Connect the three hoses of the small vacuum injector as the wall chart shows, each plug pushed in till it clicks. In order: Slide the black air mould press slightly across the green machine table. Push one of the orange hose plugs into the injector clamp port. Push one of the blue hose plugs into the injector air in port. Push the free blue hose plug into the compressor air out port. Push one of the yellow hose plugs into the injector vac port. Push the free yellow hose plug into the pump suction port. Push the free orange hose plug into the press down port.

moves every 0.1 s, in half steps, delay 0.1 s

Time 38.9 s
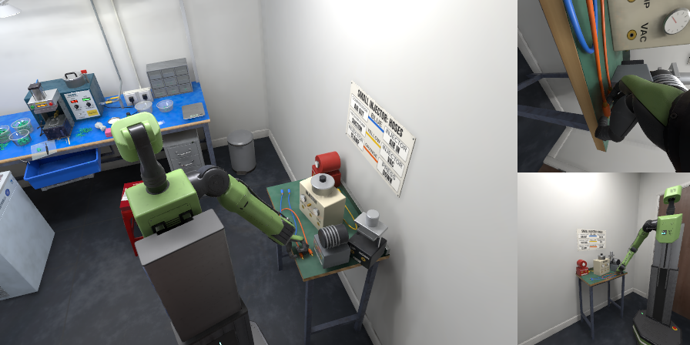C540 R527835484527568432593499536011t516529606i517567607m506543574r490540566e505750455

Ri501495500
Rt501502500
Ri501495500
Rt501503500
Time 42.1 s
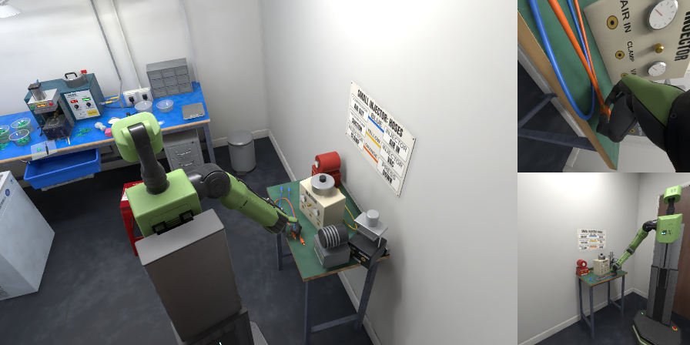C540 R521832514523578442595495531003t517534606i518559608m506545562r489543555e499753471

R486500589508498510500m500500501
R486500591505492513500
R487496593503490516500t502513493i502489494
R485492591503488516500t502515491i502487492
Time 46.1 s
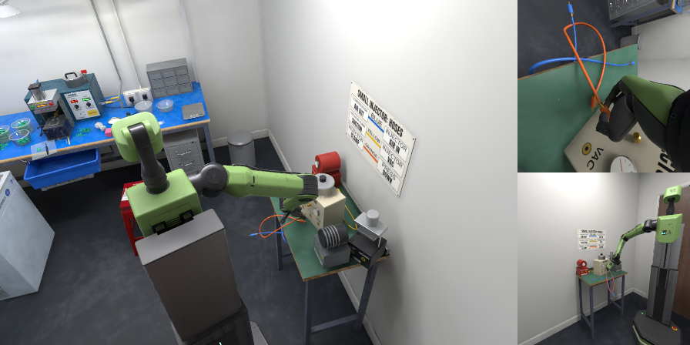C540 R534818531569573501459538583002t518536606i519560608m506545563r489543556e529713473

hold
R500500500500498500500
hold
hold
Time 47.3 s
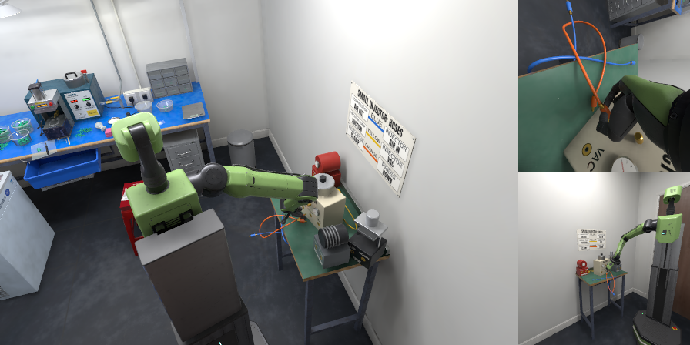C540 R535820532568573502458537583002t518536606i519560608m506545563r489543556e529714472

R518524508503500505500
R516520507503500503500
R514510507503500503500
hold
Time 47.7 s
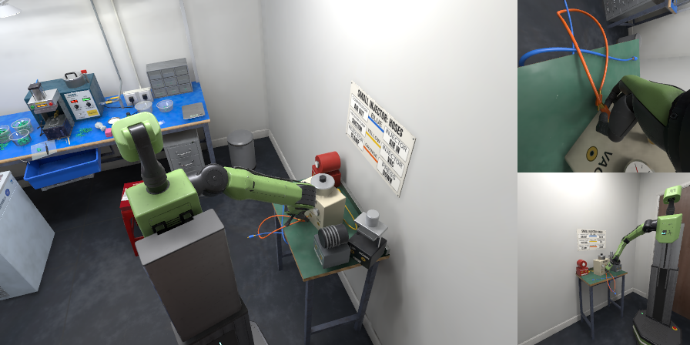C540 R539825533566575503458534584002t518535606i518559608m506545563r489543556e527720469

R503500503
hold
hold
hold
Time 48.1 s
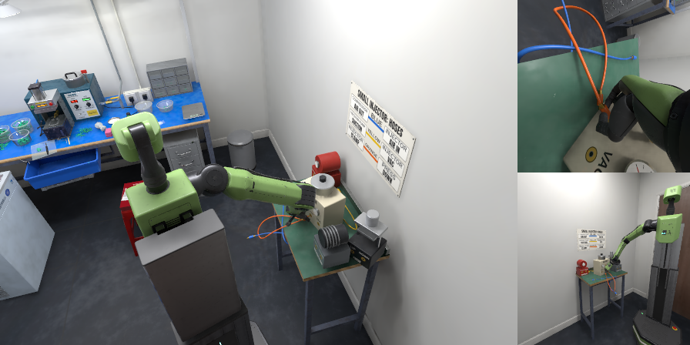C540 R539825534565576504457533584002t518535606i518559608m506545563r489543556e526721469

hold
hold
hold
R500500498
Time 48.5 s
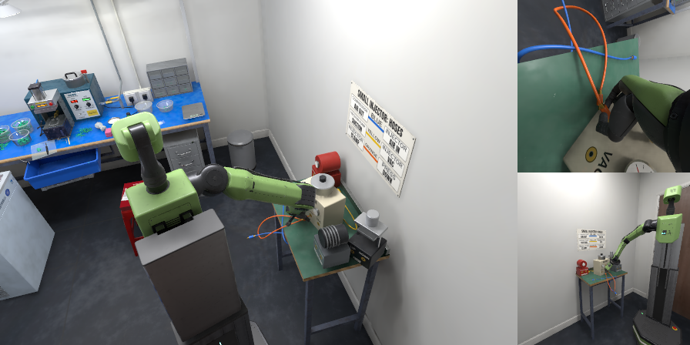C540 R539825534565576504457533584002t518535606i518559608m506545563r489543556e526721469

hold
hold
hold
hold
hold
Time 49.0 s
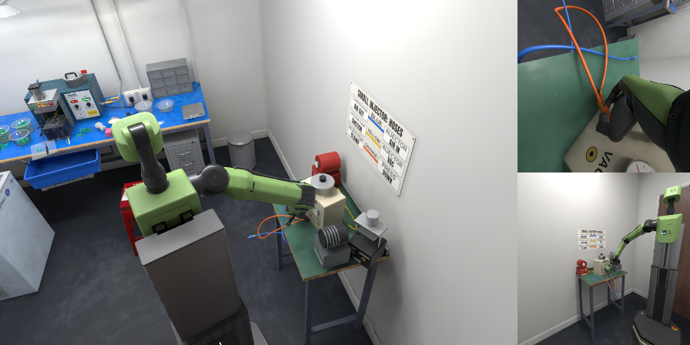C540 R539825534565576504457533584002t518535606i518559608m506545563r489543556e526721469

hold
R504500501498498492500
R507500505498496488500
R511500506498496492500
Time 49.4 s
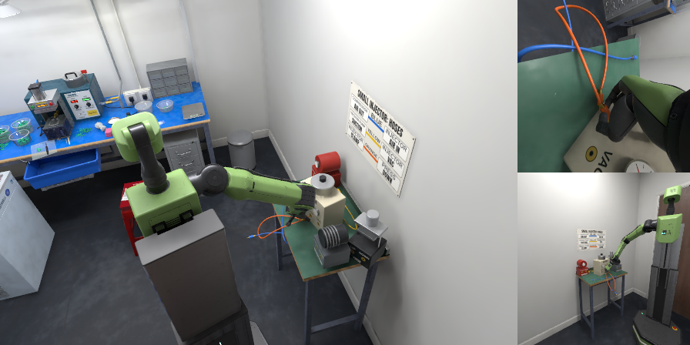C540 R540825534567574504458534584002t518535606i518559608m506545563r489543556e526721469

R511500506
R511500504t499511495i502488494
Rt499513493i503487492
Rt499516492i503485491
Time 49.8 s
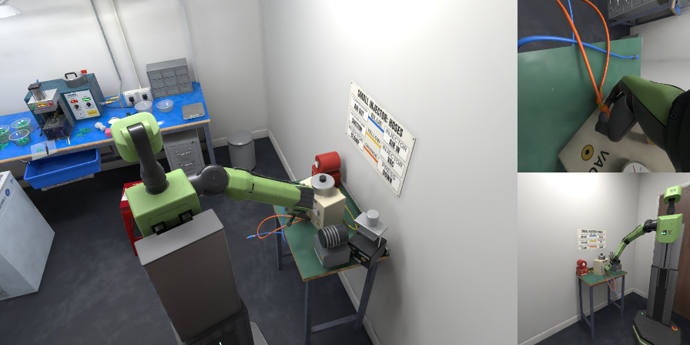C540 R541825535569572505457536583002t519535605i518559607m506545563r489543556e525722469

Rt500518490i504483490
Rt500520488i504481488
R508500500500500500500t500522487i504479487
R508500500
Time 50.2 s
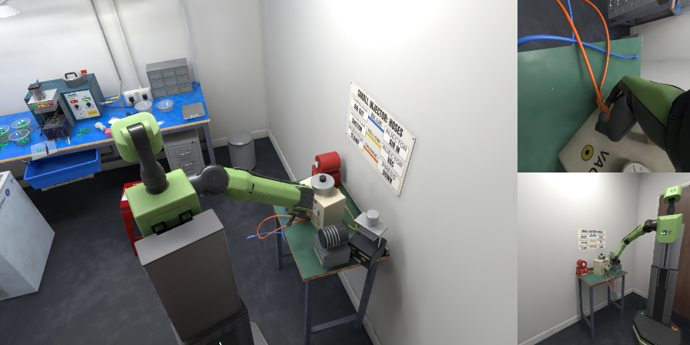C540 R541825535569572505457536583001t520536605i518559607m506545563r489543556e525723469

Ri505479486
hold
hold
hold
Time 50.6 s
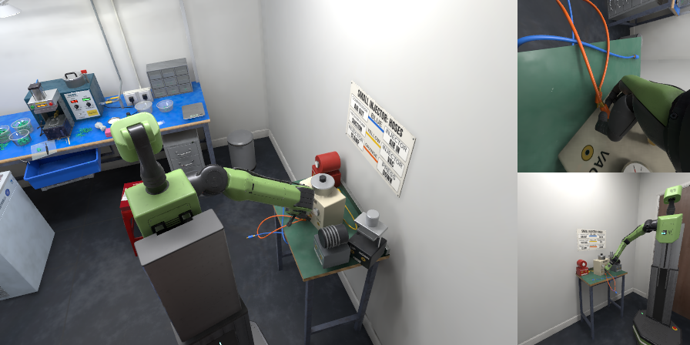C540 R541825535569572505457536583001t520536605i518559607m506545563r489543556e525723469

hold
hold
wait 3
R506500499
R502500498
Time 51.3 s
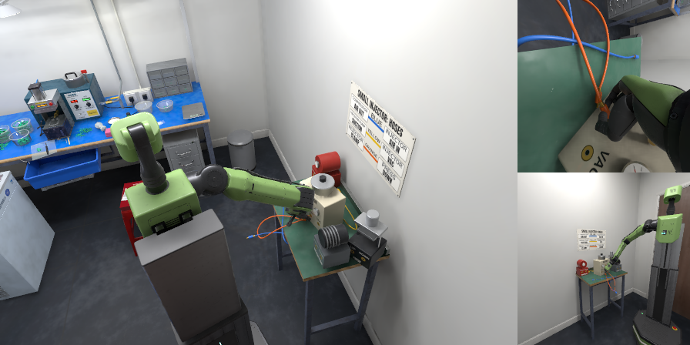C540 R541825535569572505457536583001t520536605i518559607m506545563r489543556e525723469

R499500496
R497498495498500500500
R496496493
R496494493t499517489i504482488m500500499
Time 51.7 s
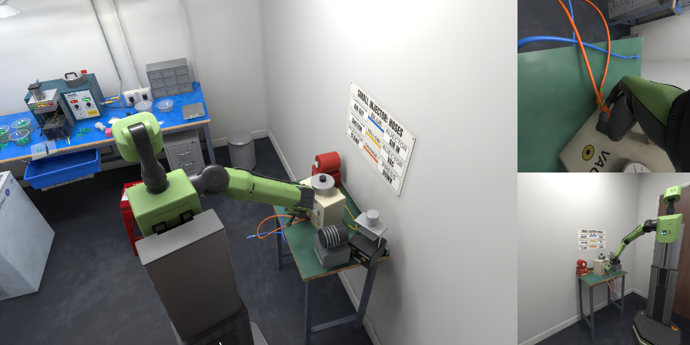C540 R541825535569572504457536583001t519536605i518559607m506545563r489543556e525722469

R499496496t499513492i503485491m500500498r500501499
R500498498500500498500t499510495i503488494
Rt499509495i502489494r500500499
Ri500490495m500500501r500499500
